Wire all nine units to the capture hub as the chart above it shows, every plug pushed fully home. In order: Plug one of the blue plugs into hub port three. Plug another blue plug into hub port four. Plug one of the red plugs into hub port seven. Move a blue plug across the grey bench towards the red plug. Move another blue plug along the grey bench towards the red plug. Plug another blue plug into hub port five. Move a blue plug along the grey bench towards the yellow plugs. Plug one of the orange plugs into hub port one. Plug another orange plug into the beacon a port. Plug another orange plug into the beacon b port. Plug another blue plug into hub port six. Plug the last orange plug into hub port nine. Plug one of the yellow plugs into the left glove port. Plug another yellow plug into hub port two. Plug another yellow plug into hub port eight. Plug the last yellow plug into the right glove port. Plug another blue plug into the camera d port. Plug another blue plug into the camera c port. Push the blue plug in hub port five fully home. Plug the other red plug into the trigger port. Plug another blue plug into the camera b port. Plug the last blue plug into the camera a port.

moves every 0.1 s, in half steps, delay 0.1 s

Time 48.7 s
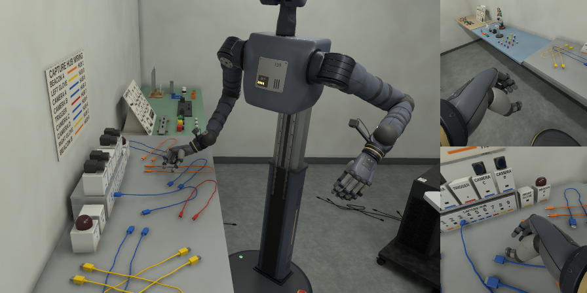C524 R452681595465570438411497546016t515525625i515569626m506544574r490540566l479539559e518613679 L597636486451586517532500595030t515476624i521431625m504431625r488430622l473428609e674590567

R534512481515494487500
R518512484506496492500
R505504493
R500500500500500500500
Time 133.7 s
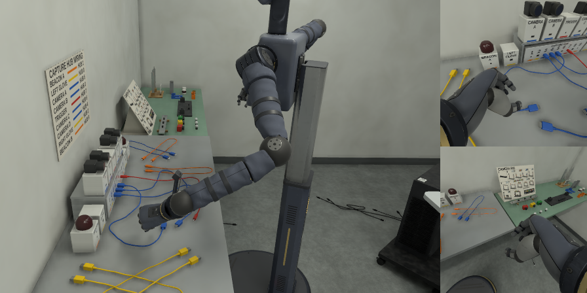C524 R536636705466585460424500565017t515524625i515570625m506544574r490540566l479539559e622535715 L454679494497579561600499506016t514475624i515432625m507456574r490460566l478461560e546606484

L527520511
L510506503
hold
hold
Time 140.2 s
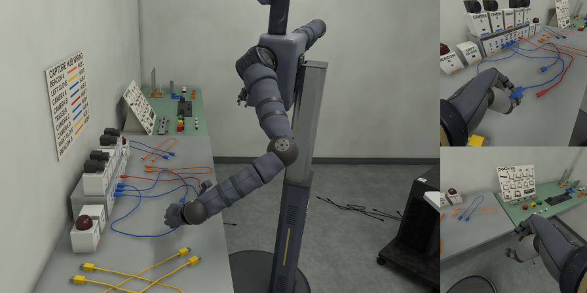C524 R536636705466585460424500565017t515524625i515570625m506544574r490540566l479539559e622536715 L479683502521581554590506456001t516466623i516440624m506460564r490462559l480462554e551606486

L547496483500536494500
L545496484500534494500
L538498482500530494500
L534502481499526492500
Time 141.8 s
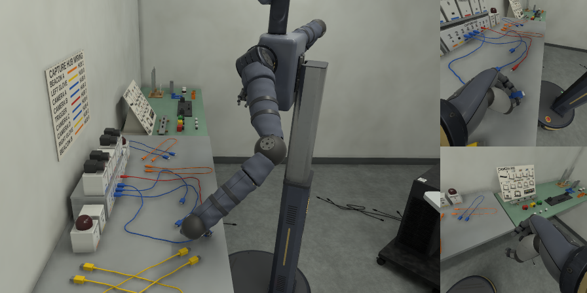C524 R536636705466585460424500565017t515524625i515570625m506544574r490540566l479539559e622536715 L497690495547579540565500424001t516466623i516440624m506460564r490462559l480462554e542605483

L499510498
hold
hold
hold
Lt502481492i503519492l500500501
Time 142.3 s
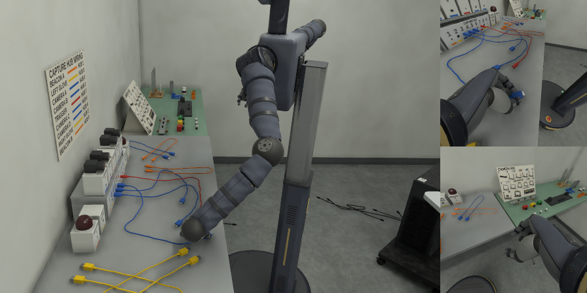C524 R536636705466585460424500565017t515524625i515570625m506544574r490540566l479539559e622535715 L497692495547579540565500424001t516466623i516440624m506460564r490462559l480462554e540606484

Lt500501500i500501500l500500501
Lt500501500i500499500l501500500
Lt500502500i500497500l501500500
Lt500502500i500497500
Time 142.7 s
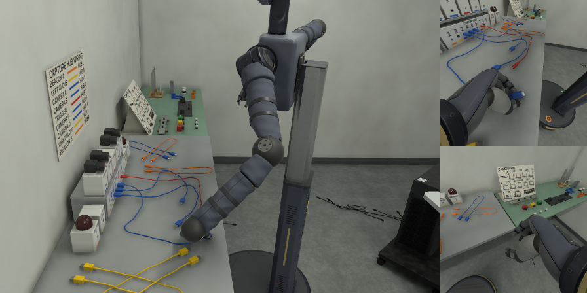C524 R536636705466585460424500565017t515524625i515570625m506544574r490540566l479539559e622535715 L497692494547579540565500424005t516469624i516438624m506460564r490462559l479462554e540606484

Lt500506500i500495500m500500502r500500501l500500501
Lt500506501i500494501m500498506r500500502l500500503
Lt499505501i499496501m501498507r500499505
Lm501498507r500499503
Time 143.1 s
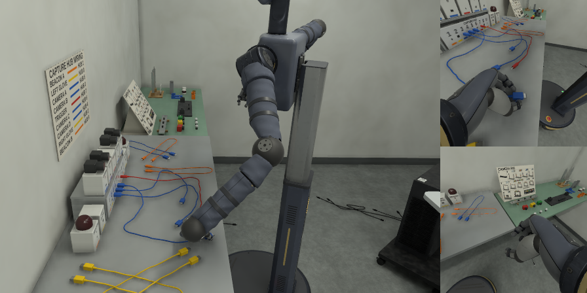C524 R536636705466585460424500565017t515524625i515570625m506544574r490540566l479539559e622535715 L497692494547579540565500424013t516474624i516432625m506459567r490462561l479462556e540606484

Lm500498505r500499502l500500501
L500498500r500499501l500500501
L500494500r500499502
L500484500m500499501l500499501
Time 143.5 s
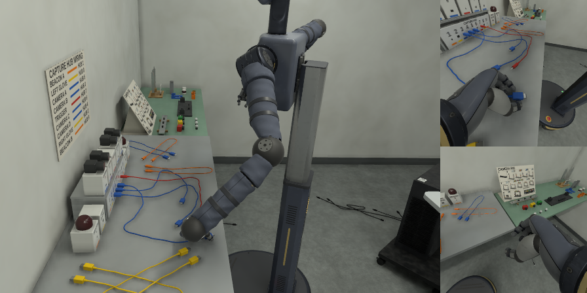C524 R536636705466585460424500565017t515524625i515570625m506544574r490540566l479539559e622536715 L497692494547579540565500424017t515476624i515431625m506457573r490461564l479462558e540606483

L497470499l500499501
L491460493r500499501
L484454486l500500501
L485462488
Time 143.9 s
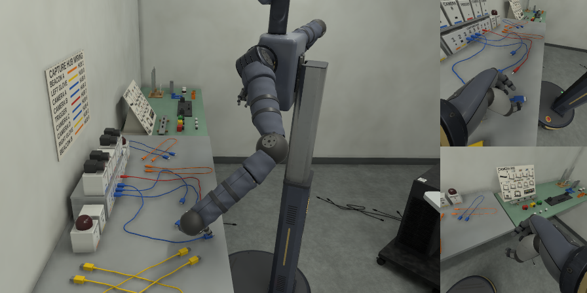C524 R536636705466585460424500565017t515524625i515570625m506544574r490540566l479539559e622536715 L496685493547579540565500424017t515476624i515431625m506457574r490460565l479461559e543603481

L494482494
hold
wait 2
Rt500496500i499505501
Rt500485502i499517502
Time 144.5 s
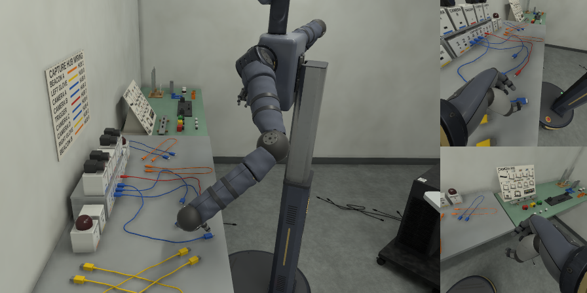C524 R536636705466585460424500565017t515524625i515570625m506544574r490540566l479539559e622536715 L494681492547579540565500424017t515476624i515431625m506457574r490460566l478461559e543600480

Rt499473501i499528500
Rt500469498i500529497
Rt500478496i501519496
hold
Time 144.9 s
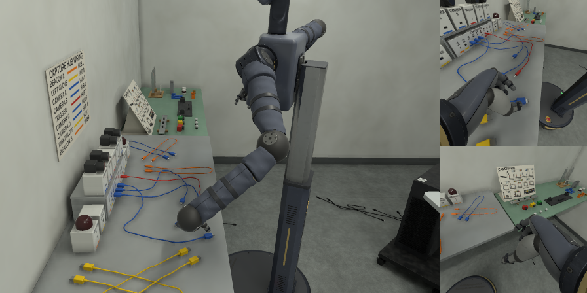C524 R536636705466585460424500565056t515499626i514597626m506544574r490540566l479539559e622536715 L494681492547579540565500424017t515476624i515431625m506457574r490460566l478461559e543600480

hold
hold
hold
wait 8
L515480512493494498500
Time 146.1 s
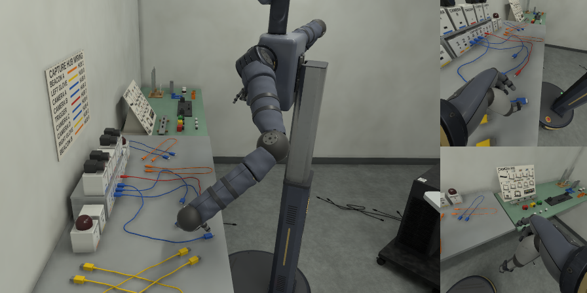C524 R536636705466585460424500565071t515488623i515605623m506544574r490540566l479539559e622535715 L494681492547579540565500424017t515476624i515431625m506457574r490460566l478461559e543600480

L532460524486486497500
L545450535479480495500e598450501
L547446542473472491500e612460521
L543442548473466489500e616476543
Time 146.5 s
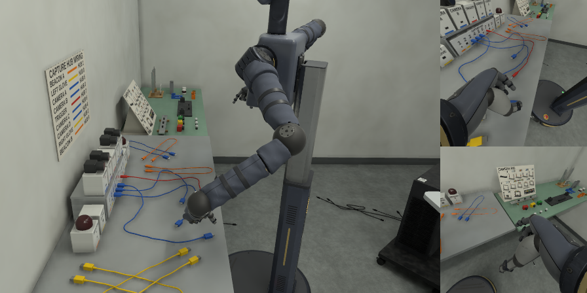C524 R535636705466585460424500565071t515488623i515605623m506544574r490540566l479539559e622536715 L500674497545582536571491431017t515476624i515431625m506457574r490460566l478461559e557592479

L537440555473464489500e610494562
L526436561476462487500e595510574
L513430565483460487500e575532583
L490426567490458495500e551558594
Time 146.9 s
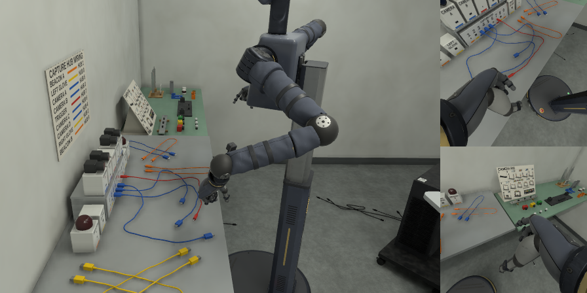C524 R536636705466585460424500565071t515488623i515605623m506544574r490540566l479539559e622535715 L508661508544585531586472457017t515476624i515431625m506457574r490460566l478461559e581590492

L467426567498456505500e529556581
L439434560507460514500e504550552
L418446549513466525500e484548533
L405456537516472532500
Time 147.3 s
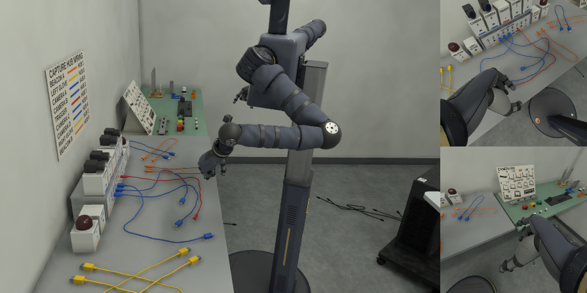C524 R536636706466585460424500565071t515488623i515605623m506544574r490540566l479539559e622535715 L501645523529587540596474487017t515476624i515431625m506457574r490460566l478461559e588601509

L404466528514480533500e466546512
L411476519510488526500e456540495
L426484512506494517500
L456492507
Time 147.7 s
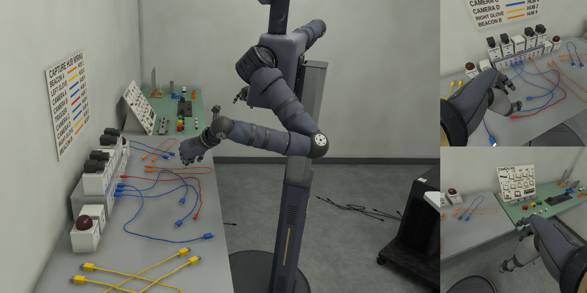C524 R536636705466585460424500565071t515488623i515605623m506544574r490540566l479539559e622536715 L479637530502586551600497502017t515476624i515431625m506457574r490460566l478461559e580612511

L486498503
hold
hold
hold
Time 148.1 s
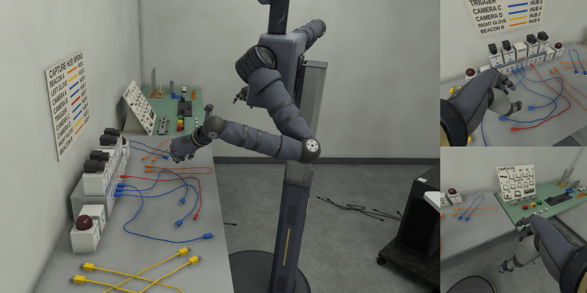C524 R535636705466585460424500565071t515488623i515605623m506544574r490540566l479539559e622536715 L473636531499585552600500503017t515476624i515431625m506457574r490460566l478461559e575614509

hold
hold
hold
hold
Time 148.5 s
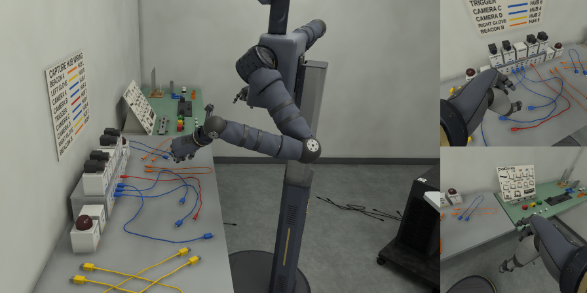C524 R536636706466585460424500565071t515488623i515605623m506544574r490540566l479539559e622536715 L473636531499585552600500503017t515476624i515431625m506457574r490460566l478461559e576614510

hold
B500500504
B501500510
B501500519
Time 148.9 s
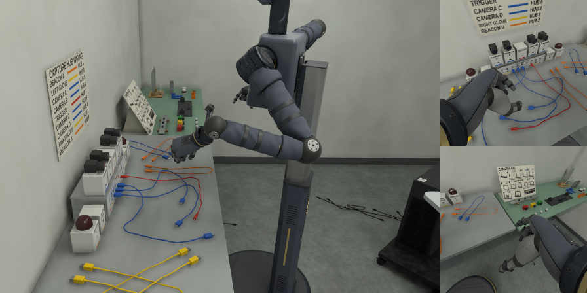C524 R535636705466585460424500565071t515488623i515605623m506544574r490540566l479539559e622536715 L474636530498585552600500503017t515476624i515431625m506457574r490460566l478461559e576614510

B501500527
R497500499 L499500498 B502500534
L501500498500498500500 B502500540
B503500547
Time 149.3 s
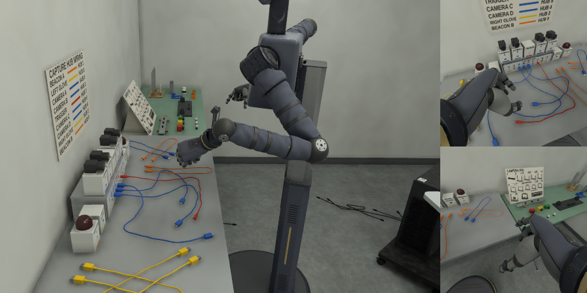C524 R524636702470585457418500558071t515488623i515605623m506544574r490540566l479539559e611536719 L480636522494585552599500512017t515476624i515431625m506457574r490460566l478461559e582614511

B503500553
B503500559
B503500564
B504500568
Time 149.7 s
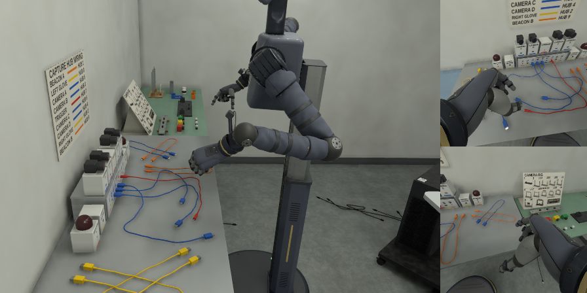C524 R505636694478585453410500543071t515488623i515605623m506544574r490540566l479539559e590535725 L492636509485585550595500530017t515476624i515431625m506457574r490460566l478461559e594614515

B504500572
R498500498 B504500575
B504500578
L502500498 B505500580
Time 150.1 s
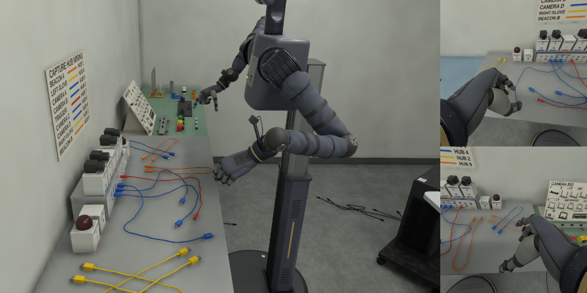C524 R483636678489585449402500521071t515488623i515605623m506544574r490540566l479539559e559535728 L512636494474585545586500551017t515476624i515431625m506457574r490460566l478461559e610614523

L502500498 B505500581
B505500582
B504500582
B504500581
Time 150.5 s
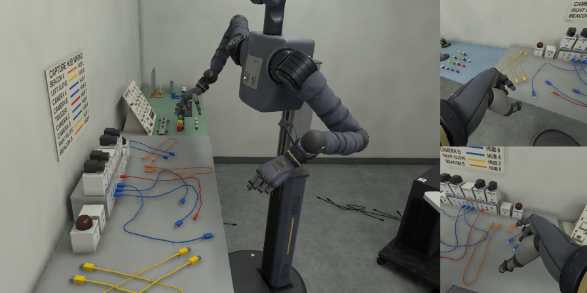C524 R463636654502585448400500496071t515488623i515605623m506544574r490540566l479539559e524535722 L537636484463585537571500571017t515476624i515431625m506457574r490460566l478461559e625614537

B505500579
L500500500 B505500577
B504500573
B504500569
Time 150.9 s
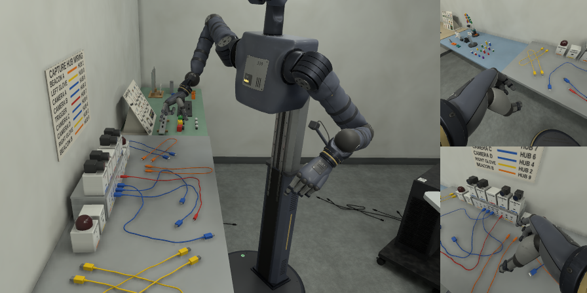C524 R450636628515585450404500472071t515488623i515605623m506544574r490540566l479539559e493535708 L563636481455585527552500586017t515476624i515431625m506457574r490460566l478461559e635614553

B504500565
B503500561
B503500555
R500500503 B503500548
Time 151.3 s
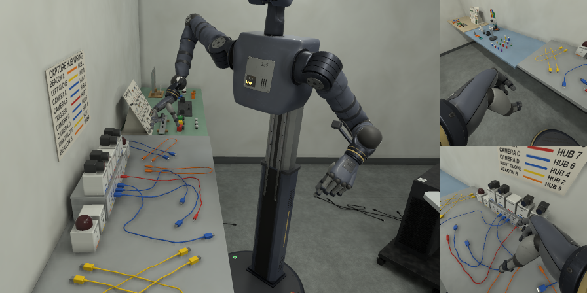C524 R445636605524585454411500454071t515488623i515605623m506544574r490540566l479539559e470535691 L584636483451585518534500594017t515476624i515431625m506457574r490460566l478461559e641614568

B503500541
L497500500 B502500535
B501500528
B501500520
